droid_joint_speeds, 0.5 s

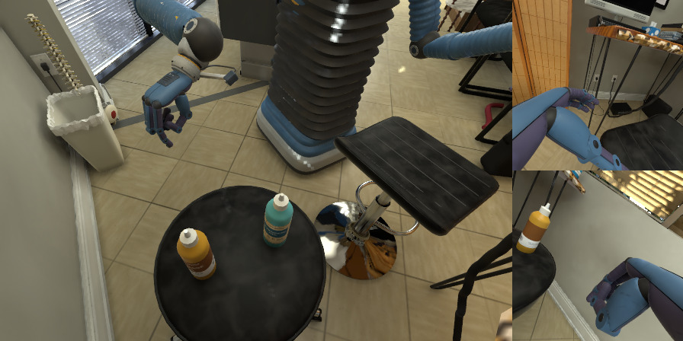R joints -40 50 41 127 5 -76 84, 395 -779 687, 23 -29 -93, 31 -88 35, 0, tips 22 47 90, 15 42 143, 6 34 80, -9 32 71. L joints 26 16 -11 111 47 -67 45, 733 87 722, 3 -81 -58, -100 -6 3, 116, tips 15 27 139, 23 -111 142, 6 -111 142, -11 -111 137. Torso joints 236. Camera 841 -801 1090, -54 30 -78, 48 88 1

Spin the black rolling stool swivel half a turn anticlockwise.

[0.00, 0.00, 0.00, 0.00, 0.00, 0.00, 0.00, 0.10, -0.013, -0.142, 0.098, 0.006, 0.129, 0.001, -0.002, 0.143, 0.123, -0.004, 0.140, 0.136, 0.00, 0.00, 0.00, 0.00, 0.00, 0.00, 0.00, 0.00, 0.000, 0.000, 0.000, 0.000, 0.000, 0.000, 0.000, 0.000, 0.000, 0.000, 0.000, 0.000, 0.000]
